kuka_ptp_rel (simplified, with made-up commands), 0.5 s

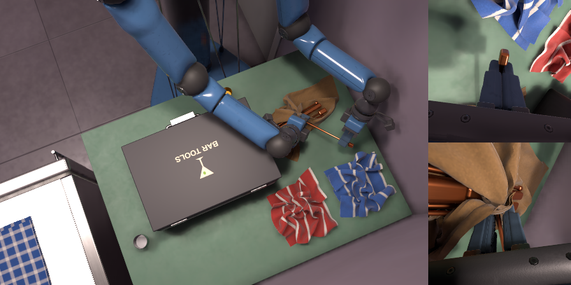R joints -33 27 57 48 -80 -17, 438 212 43, -31 67 -68, -55 46 70, 15. L joints 21 11 94 26 -91 -167, 556 294 75, 36 -32 -87, 42 -78 46, 5. Torso joints 687. Base. Camera 674 -210 1339, -21 8 -97, 37 93 0

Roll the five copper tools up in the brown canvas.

R: PTP_REL {A1 -0.03, A2 -0.22, A3 0.93, A4 -0.08, A5 -0.45, A6 0.54}
R: GRIP(15.0)
L: PTP_REL {A1 -0.24, A2 -0.93, A3 1.58, A4 -0.06, A5 -0.47, A6 0.48}
L: GRIP(0.2)
